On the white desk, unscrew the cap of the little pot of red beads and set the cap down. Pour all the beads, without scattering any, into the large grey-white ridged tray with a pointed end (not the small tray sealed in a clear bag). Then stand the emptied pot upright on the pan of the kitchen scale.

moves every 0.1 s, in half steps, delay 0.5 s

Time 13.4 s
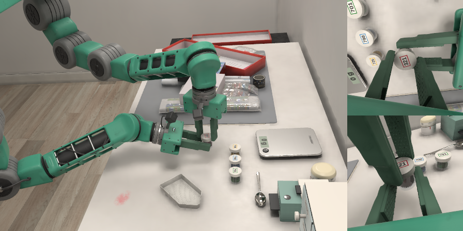C531 R510669483596526490490500401029e360667461 L505666483500600501411500546034e432621540

L500498500500392500500
L502498501501390498500
L503500499501390498500
L503500499500390500500
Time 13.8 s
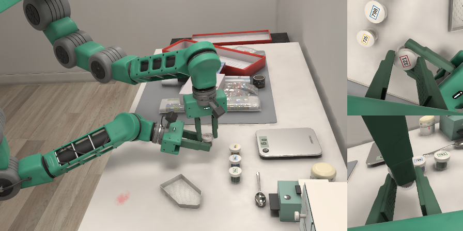C531 R510669483596526489489500401029e360667461 L505666483500600500403500476034e433623540

L502500501500392500500
L502498501500392500500
L502500501500392500500
L502500501500390500500
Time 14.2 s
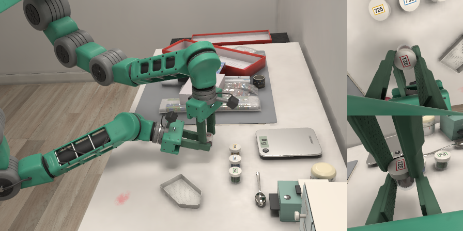C531 R510669483596527489489500401029e360667461 L505666483500600500447500415034e433625540

L502500501500392500500
L502500501500392500500
L502500501500392500500
L502500501500392500500
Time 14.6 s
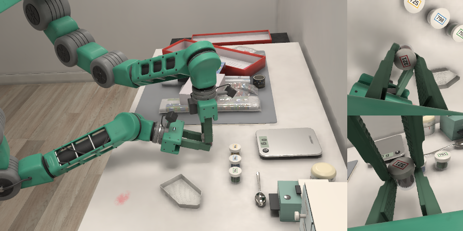C531 R510669483596527489489500401029e361667461 L505665483500600500513500401034e433627539

L502500501500392500500
L500500500500390500500
L500500500500392500500
L499500502500392500500
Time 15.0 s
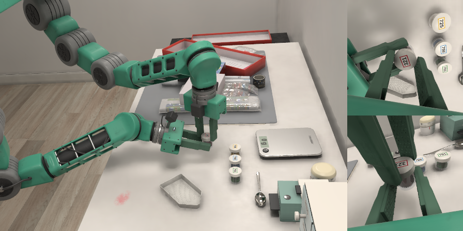C531 R510669483596527489489499401029e361667461 L505665483500600500579500439034e433628539

L499500502500392500500
L500500500500392500500
R501500498 L500498500500392500500
L500496500500396500500
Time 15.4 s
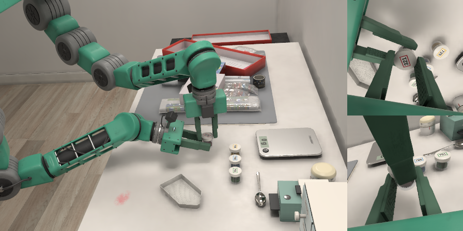C531 R510669483596526489489499401029e360667461 L505665483500600500598500522034e434629539

L500494500500408500500
L500492500500428500500
L500490500500460500500
L500484500
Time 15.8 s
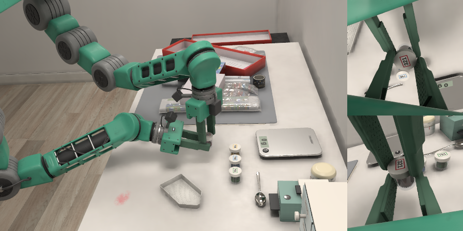C531 R510669483596526489489500401029e360667461 L505665483500600501555499584034e434630539

L500480500
L500480500
L500488500500500500500
hold
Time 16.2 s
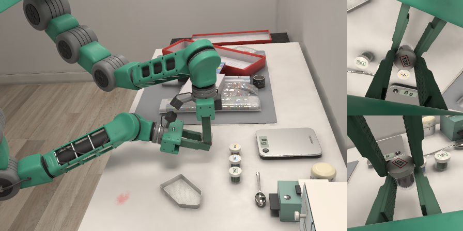C531 R510669483596526489489500401029e360667461 L505664483500600500499500600034e434630539

hold
hold
L502498513500502500500
R499500497 L504498528500506500500
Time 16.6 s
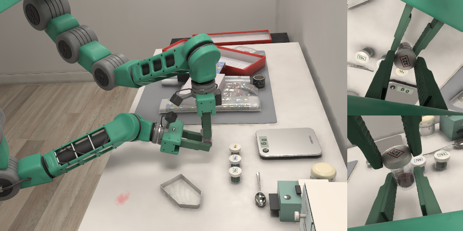C531 R510669483596526489489500401029e360667461 L505661483500600500496500600034e435629538

R494502490495502501500 L508498553499512502500
R486502476486504504500 L509502575500516500500
R472504453477504507500 L509520582500516500500
R459508432465506512500 L509544582502518501500
R453508419460508516500 L509566575502516501500
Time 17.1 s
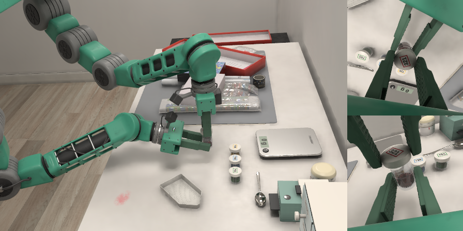C531 R510669483596526489489500401029e360667461 L505660484500600500496500600034e435629539

R453506414458508517500 L508578570500514500500
R450506415458508519500 L505582554500512500500
R449506414457506521500 L505578535500508500500
R450504415461506523500 L503562515
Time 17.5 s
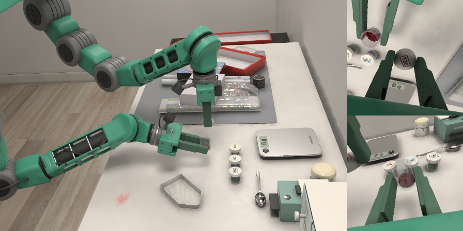C531 R507669477595528485487490401029e357666460 L507661498501600500506500600034e433635546

R455504420464506521500 L502544504
R466502440474504517500 L502524501
R477502463482502510500 L499512502
R491500483491502507500 L500504500
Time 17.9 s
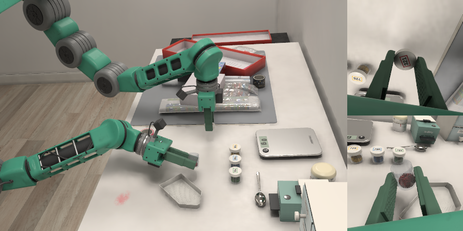C531 R499671462591532473486464408029e348665460 L508674511500600500516500599034e430644554

R497500494
hold
hold
hold
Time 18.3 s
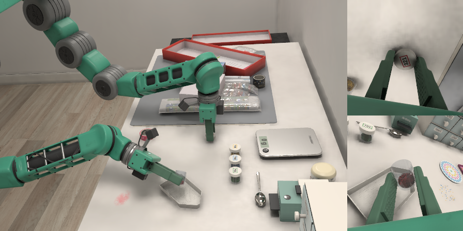C531 R488672445584537460491438422029e341663461 L509687514500600500518500598034e428647556

L500500500500500500515
L500500500500500500509
hold
hold
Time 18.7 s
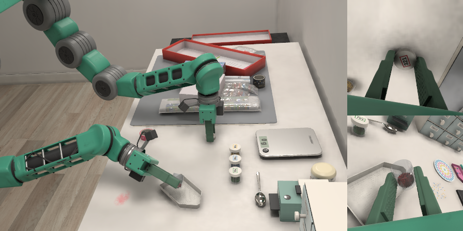C531 R487672442583538458492434425029e341663461 L509687514500600500518500598034e427647556

hold
hold
hold
hold
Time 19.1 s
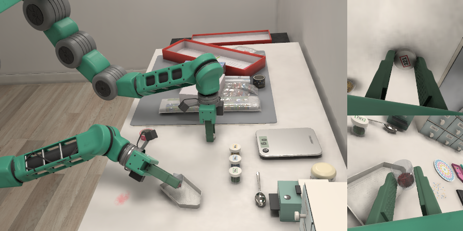C531 R487672442583538458492434425029e341663461 L509687514500600500518500598035e427647556

R500502500494498503500 L500492500
R501502498487494506500 L500480500
R500504496475488511500 L500462500
R501506494467484517500 L500448500
R501506494460482521500 L500438500
R503504495457482521500e502502501 L500434500e513470494
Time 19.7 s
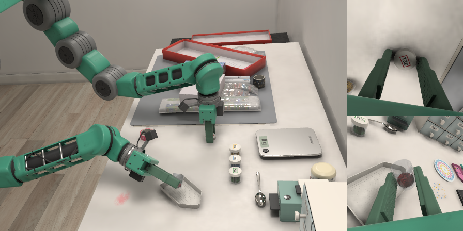C531 R487672442583538458492434425029e341663461 L509687514500600500518500598043e427647556

R503506495455480522500e500502500 L500432504e509462496
R502504497457480521500e500502500 L497440512e503460502
R502504497457482521500e497502501 L493452531e492462514
R502502497460482521500e503500502 L488464548e480466526
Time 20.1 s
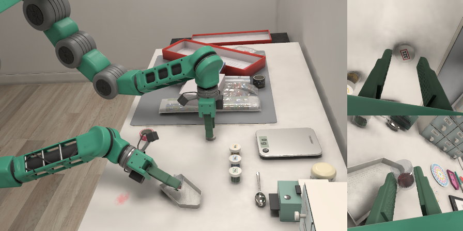C531 R487673442583538458503423436029e341662462 L509680514500600500518500598043e429645556

R503502499463484520500e502502501 L481476568e470476536
R503500499464484518500e501502498 L480482577e465482540
R502500501468486516500e498502499 L479488578e465486540
R502498501473488514500e502500501 L482488570e468486535
